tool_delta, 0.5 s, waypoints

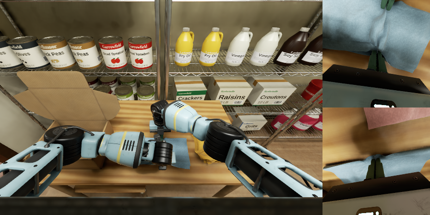R -5 621 384, 0 98 -21, 100 0 4, 2. L 3 621 259, -1 96 28, 100 0 4, 3. Base. Head 0 44. Camera 1438, 0 69 72, 100 0 0

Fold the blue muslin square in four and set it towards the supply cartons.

R497500490500500500499 L502500489500500500502 E500500
